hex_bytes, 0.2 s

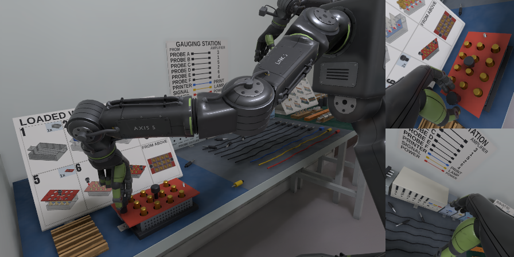R 307 31 1071, 0 100 0, -39 0 92, 96, tips 15 -12 123, 21 106 124, 4 106 125, -13 107 122, -28 104 102. L -188 317 508, 2 98 -18, 7 -18 -98, 36, tips 15 -21 124, 24 -72 125, 6 -72 125, -10 -40 64, -21 -39 59. Base. Camera 394, -2 29 96, 100 6 0

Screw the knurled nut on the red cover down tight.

8008008008008008000008008008008008008008008008008008008008008008008098018018118F02C2A05800800800800800800800800800800801811800800800800800800
